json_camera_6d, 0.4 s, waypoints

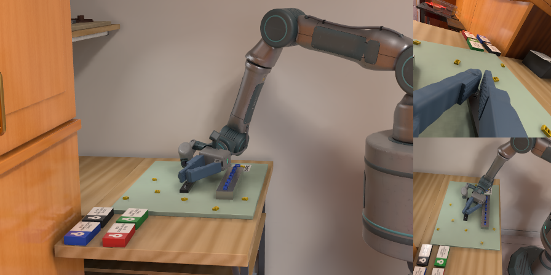R -60 105 1866, -56 39 -73, -83 -17 54, 3. Base. Camera 536, -1 -98 -21
{"arm": {"position": [-0.060, 0.105, 1.866], "rotation": [-0.084, -0.904, -0.419, -0.826, -0.172, 0.537], "gripper": 0.003}, "base": [0.000, 0.000, 0.000]}

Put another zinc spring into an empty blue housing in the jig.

{"arm": {"position": [-0.014, 0.079, 1.854], "rotation": [-0.077, -0.904, -0.421, -0.826, -0.179, 0.535], "gripper": 0.005}, "base": [0.000, 0.000, 0.000]}
